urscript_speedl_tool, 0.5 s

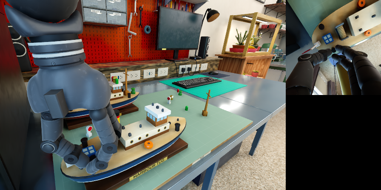R -92 207 200, 8 99 6, 99 -9 7, 3, tips 0 -16 176, 15 14 178, -15 5 176. Camera 1174, 1 36 93, 100 -3 0

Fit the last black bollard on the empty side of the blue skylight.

speedl(in_tool([0.000, 0.000, 0.022, 0.00, 0.00, 0.00]), a=5)
rq_move(255)
set_thumb([0.000, 0.000, 0.000])
set_index([0.000, 0.000, 0.000])
set_middle([0.000, 0.000, 0.000])
